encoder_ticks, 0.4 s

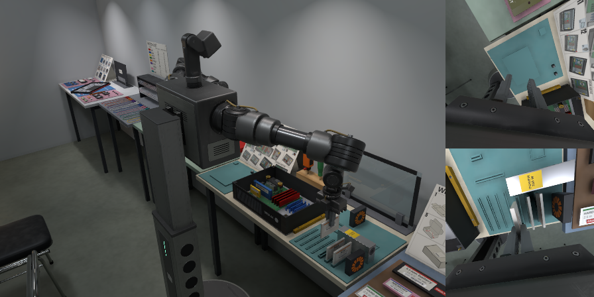R joints 83 72 -116 118 -61 -17 -49, 347 -455 156, 0 0 -100, 3 -100 0, 6. L joints 101 59 -123 129 -68 -11 -150, 372 374 232, 0 0 -100, 80 -61 0, 33. Torso joints 880. Base. Camera -601 -1277 1054, 46 78 -42, 84 -54 -7
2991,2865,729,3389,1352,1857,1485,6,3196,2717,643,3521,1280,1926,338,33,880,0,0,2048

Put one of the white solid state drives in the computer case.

3021,2877,744,3413,1306,1876,1506,0,3196,2717,643,3521,1280,1926,338,34,880,0,0,2048
